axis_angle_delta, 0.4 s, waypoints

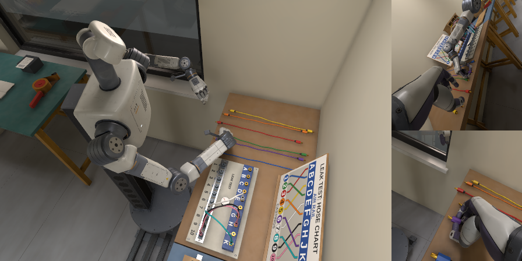R 430 150 -16, -30 7 -95, 22 98 0, 4, tips 18 32 106, 18 59 108, 7 43 74, -10 40 66, -21 39 59. L 337 325 118, 35 -19 -92, -39 86 -32, 16, tips 15 -25 124, 15 -68 125, 7 -44 75, -10 -40 66, -22 -39 60. Base. Camera 476 -655 1203, -12 58 -81, 99 9 -8

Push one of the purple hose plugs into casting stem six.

right position: 0.0 0.0 -0.1; gripper: 0.0; thumb: 0.3 2.3 -1.4; index: 0.5 -2.2 -1.5; middle: 0.0 0.0 -0.3; ring: 0.0 0.0 -0.3; little: 0.0 0.0 -0.2
left position: 0.0 0.0 0.0; gripper: 1.6; thumb: 0.0 0.0 0.0; index: 0.0 0.0 0.0; middle: 0.0 0.1 -0.1; ring: 0.0 0.0 0.0; little: 0.0 0.0 0.0
base: 0.0 0.0 0.0
